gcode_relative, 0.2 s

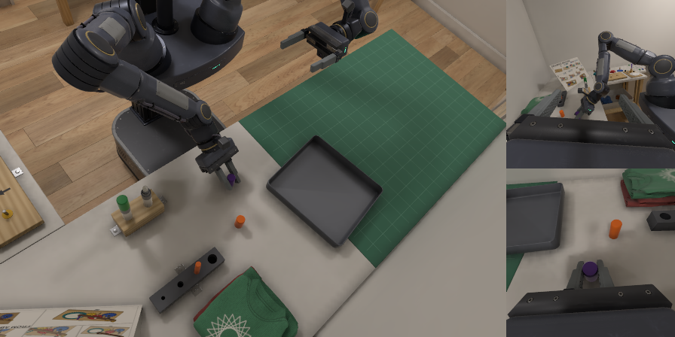R 550 -178 814, 75 6 -66, 8 -100 0, 24. L 457 78 1099, -10 -99 -11, -97 13 -22, 110. Base. Camera 816 -561 1726, -25 44 -86, 65 73 18

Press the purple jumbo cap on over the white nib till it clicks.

T1 G91 G1 X-4.9 Y-15.9 Z20.2 A-0.1 B0.1 C-2.1 S0.0
